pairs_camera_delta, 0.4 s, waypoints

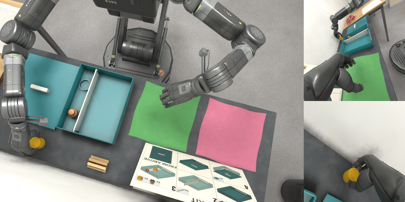R -480 173 922, -1 25 97, -26 93 -25, 39, tips 15 19 124, 21 73 125, 4 73 125, -12 68 122, -28 69 109. L 93 -22 865, 0 26 97, 99 -12 3, 70, tips 15 -4 125, 21 -89 126, 4 -89 125, -13 -90 121, -27 -92 108. Base. Camera 982, 0 -25 -97

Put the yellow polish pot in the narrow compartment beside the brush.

R: position x=-1 y=-11 z=-43 rotation rx=+0.1 ry=+0.2 rz=-0.1 grip=-14 thumb thumb_x=+1 thumb_y=+16 thumb_z=-3 index index_x=+0 index_y=-8 index_z=-1 middle middle_x=+1 middle_y=-4 middle_z=-1 ring ring_x=+0 ring_y=+0 ring_z=+0 | L: position x=-1 y=+0 z=+0 rotation rx=+0.0 ry=+0.1 rz=+0.3 grip=+1 thumb thumb_x=+0 thumb_y=+1 thumb_z=+0 index index_x=+0 index_y=+0 index_z=+0 middle middle_x=+0 middle_y=+0 middle_z=+0 ring ring_x=+0 ring_y=+1 ring_z=+0 little little_x=-1 little_y=+0 little_z=+0
